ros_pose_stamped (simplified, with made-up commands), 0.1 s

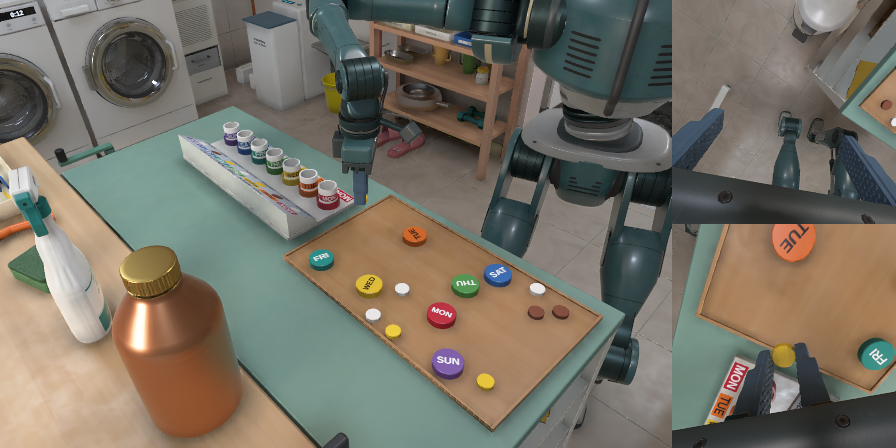R 372 -352 76, 1 -1 -100, 95 31 1, 22. L 446 243 235, 0 0 -100, 0 -100 0, 110. Base. Camera 1046 -31 596, -69 -38 -62, -45 89 -5
right_pose: {position: {x: 0.3723, y: -0.3520, z: 0.0761}, orientation: {x: 0.589, y: 0.808, z: 0.001, w: 0.005}}
right_gripper: {position: 0.0218}
left_pose: {position: {x: 0.4460, y: 0.2426, z: 0.2346}, orientation: {x: 1.000, y: 0.001, z: -0.001, w: 0.000}}
left_gripper: {position: 0.1100}
base: {forward: 0.0000, left: 0.0000, turn_left: 0.000}

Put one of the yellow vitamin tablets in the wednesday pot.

right_pose: {position: {x: 0.3497, y: -0.4149, z: 0.0903}, orientation: {x: 0.593, y: 0.805, z: -0.004, w: 0.003}}
right_gripper: {position: 0.0205}
left_pose: {position: {x: 0.4459, y: 0.2424, z: 0.2347}, orientation: {x: 1.000, y: 0.001, z: 0.000, w: 0.000}}
base: {forward: -0.0002, left: 0.0000, turn_left: 0.000}
